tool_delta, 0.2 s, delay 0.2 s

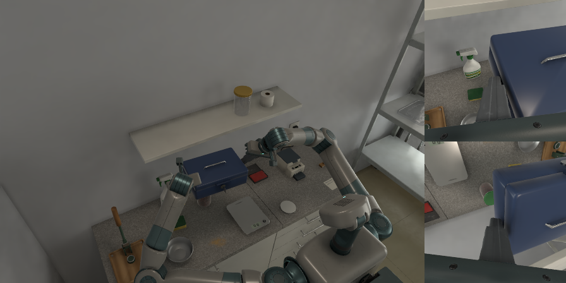R 146 1012 1022, -46 83 31, -88 -41 -22, 0. L -106 1013 902, -1 72 70, 95 -20 23, 0. Camera 1500, 0 66 75, 100 -1 0

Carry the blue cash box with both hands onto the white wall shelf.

R449563404477469480500 L577547412498502494500
